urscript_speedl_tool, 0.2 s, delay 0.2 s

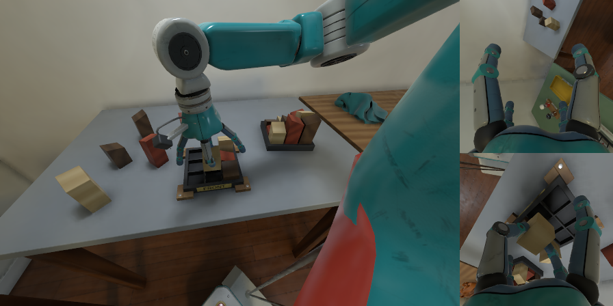R -44 252 262, 12 99 2, -16 0 99, 36, tips 0 -24 122, 75 0 122, 0 25 122, -75 0 122. L -416 -41 -241, -8 52 85, 92 36 -13, 126, tips 0 73 123, 73 0 123, 0 -73 123, -73 0 123. Base. Head -46 43. Camera 352, 0 68 73, 100 0 0

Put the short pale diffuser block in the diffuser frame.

speedl(in_tool([0.008, -0.002, 0.052, -0.03, -0.05, 0.01]), a=5) # right
rq_move(213) # right
set_thumb([0.000, 0.000, 0.000]) # right
set_index([0.000, 0.000, 0.000]) # right
set_middle([0.000, 0.000, 0.000]) # right
set_ring([0.000, 0.000, 0.000]) # right
speedl(in_tool([0.000, 0.000, 0.000, 0.00, 0.00, 0.00]), a=5) # left
rq_move(0) # left
set_thumb([0.000, 0.000, 0.000]) # left
set_index([0.000, 0.000, 0.000]) # left
set_middle([0.000, 0.000, 0.000]) # left
set_ring([0.000, 0.000, 0.000]) # left
set_base([0.000, 0.000, 0.00])
set_head([0.00, 0.00])
